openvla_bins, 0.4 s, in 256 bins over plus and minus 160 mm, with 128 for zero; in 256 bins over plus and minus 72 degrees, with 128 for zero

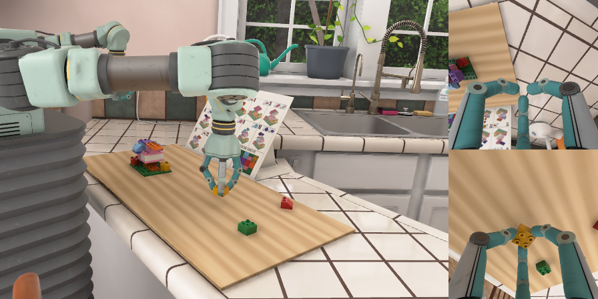R -9 99 1001, -5 96 29, 88 18 -43, 28, tips 0 -20 145, 22 11 145, -20 10 145. L -395 -182 1424, -4 96 29, -84 -19 50, 15, tips 0 15 132, 13 -8 133, -14 -8 133. Base. Camera 442, 5 -96 -28

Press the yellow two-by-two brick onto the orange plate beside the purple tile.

128 128 128 128 128 128 24 128 128 128 128 128 128 128 128 128 128 128 128 128 128 128 27 128 128 128 128 128 128 128 128 128 129 125 132
